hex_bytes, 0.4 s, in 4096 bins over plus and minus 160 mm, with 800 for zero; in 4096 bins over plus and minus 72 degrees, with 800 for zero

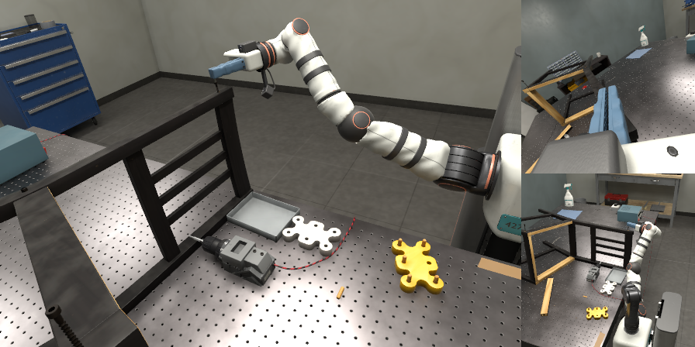R -130 253 804, -84 6 -54, -53 15 83, 3. Camera 627, -5 56 82, 100 10 0

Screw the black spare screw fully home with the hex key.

7F97F482762B7C2815FFF
